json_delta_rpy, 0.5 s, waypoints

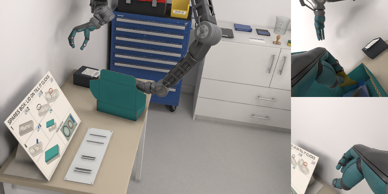R 409 -157 329, 53 14 -84, 59 -77 25, 26, tips 15 27 125, 21 67 125, 4 67 125, -13 68 121. L 326 67 104, 25 -63 -74, -10 74 -67, 0, tips 15 -41 123, 24 -50 125, 6 -51 124, -10 -43 56. Base. Camera 1651 838 1017, -77 -37 -52, -48 87 9

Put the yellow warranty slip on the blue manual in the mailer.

{"right": {"thumb": {"thumb_x": -0.1, "thumb_y": 0.1, "thumb_z": 0.0}, "index": {"index_x": 0.2, "index_y": -0.2, "index_z": 0.0}, "middle": {"middle_x": 0.5, "middle_y": 0.0, "middle_z": 0.0}, "ring": {"ring_x": 0.0, "ring_y": -0.5, "ring_z": 0.0}}, "left": {"position": {"x": -6.4, "y": 17.8, "z": -36.5}, "rotation": {"roll": -6.9, "pitch": -2.0, "yaw": -0.6}, "thumb": {"thumb_x": 0.1, "thumb_y": -1.8, "thumb_z": -1.0}, "index": {"index_x": 0.2, "index_y": 0.9, "index_z": -0.5}, "middle": {"middle_x": 0.0, "middle_y": 1.4, "middle_z": -1.2}, "ring": {"ring_x": 0.0, "ring_y": -0.1, "ring_z": 0.0}}}
